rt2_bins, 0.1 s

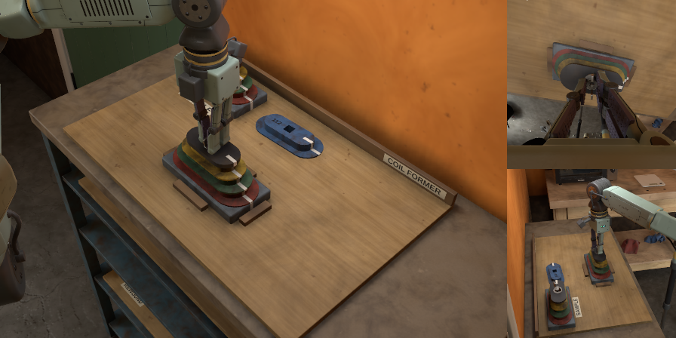R 603 -132 119, 0 0 -100, -18 -98 0, 16. Base. Camera -14 -510 739, 65 32 -69, 44 -90 0

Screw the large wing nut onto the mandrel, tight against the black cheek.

0 128 128 128 128 128 127 238 128 128 128
